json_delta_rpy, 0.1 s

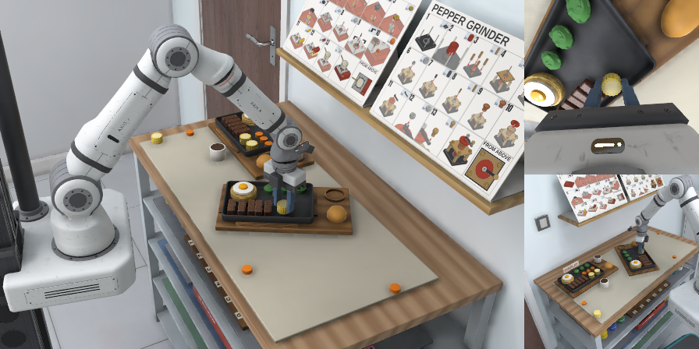R 584 40 918, 0 0 -100, 55 -84 0, 35. Base. Camera 180 -1333 1968, 20 81 -55, 97 -24 0

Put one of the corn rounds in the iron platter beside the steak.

{"arm": {"position": {"x": -0.1, "y": -0.1, "z": -4.0}, "rotation": {"roll": 0.0, "pitch": 0.1, "yaw": 0.3}, "grip": 0.28}}
